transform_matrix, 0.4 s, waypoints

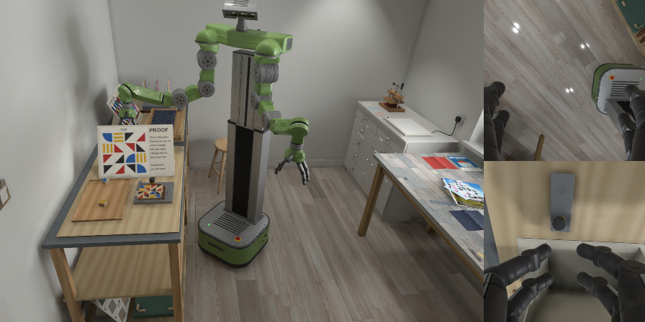R 442 -520 190, 14 4 -99, -71 70 -7, 27, tips 19 -21 147, 18 22 147, -18 22 147, -18 -22 147. L 346 532 245, 0 0 -100, 0 -100 0, 126, tips 18 74 147, 18 -74 147, -18 -74 147, -18 74 147. Base. Camera 1626 1038 1094, -74 -45 -50, -55 83 5
right matrix: -0.692 -0.709 0.138 0.442 -0.712 0.702 0.036 -0.520 -0.122 -0.073 -0.990 0.190; gripper: 0.027; thumb: 0.019 -0.021 0.147; index: 0.018 0.022 0.147; middle: -0.018 0.022 0.147; ring: -0.018 -0.022 0.147
left matrix: 1.000 0.000 -0.001 0.346 0.000 -1.000 -0.001 0.532 -0.001 0.001 -1.000 0.245; gripper: 0.126; thumb: 0.018 0.074 0.147; index: 0.018 -0.074 0.147; middle: -0.018 -0.074 0.147; ring: -0.018 0.074 0.147
base: 0.000 0.000 0.000

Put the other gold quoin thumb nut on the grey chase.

right matrix: -0.535 -0.845 0.012 0.448 -0.845 0.535 0.005 -0.542 -0.010 -0.008 -1.000 0.111
left matrix: 1.000 0.000 -0.002 0.347 0.000 -1.000 -0.001 0.531 -0.002 0.001 -1.000 0.245
